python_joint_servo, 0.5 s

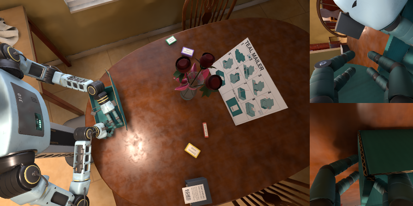R joints 10 42 -65 130 7 -82 -17, 314 -95 780, 38 10 -92, 0 99 10, 6, tips 18 -11 128, 19 11 127, -19 11 129, -19 -10 128. L joints 2 12 -35 110 54 -57 -49, 379 -99 875, 17 -87 -46, -9 46 -89, 22, tips 18 19 131, 19 -19 131, -19 -19 131, -19 19 131. Torso joints 713. Base. Camera 511 -301 1825, 10 25 -96, 94 -34 1
right.servo_j([0.178, 0.733, -1.132, 2.271, 0.119, -1.427, -0.295])
right.gripper.move(0.006)
right.move_thumb(0.018, -0.011, 0.128)
right.move_index(0.019, 0.011, 0.127)
right.move_middle(-0.019, 0.011, 0.129)
right.move_ring(-0.019, -0.010, 0.128)
left.servo_j([0.034, 0.209, -0.619, 1.912, 0.951, -0.999, -0.847])
left.gripper.move(0.022)
left.move_thumb(0.018, 0.019, 0.131)
left.move_index(0.019, -0.019, 0.131)
left.move_middle(-0.019, -0.019, 0.131)
left.move_ring(-0.019, 0.019, 0.131)
torso.move(0.713)
base.move(0.000, 0.000, 0.000)

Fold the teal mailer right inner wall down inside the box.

right.servo_j([0.179, 0.734, -1.129, 2.265, 0.128, -1.421, -0.297])
right.gripper.move(0.000)
right.move_thumb(0.018, -0.007, 0.127)
right.move_index(0.019, 0.005, 0.125)
right.move_middle(-0.019, 0.002, 0.126)
right.move_ring(-0.019, -0.003, 0.125)
left.servo_j([0.030, 0.187, -0.644, 1.801, 0.990, -0.916, -0.946])
left.move_thumb(0.018, 0.019, 0.132)
left.move_middle(-0.019, -0.020, 0.131)
left.move_ring(-0.019, 0.020, 0.132)
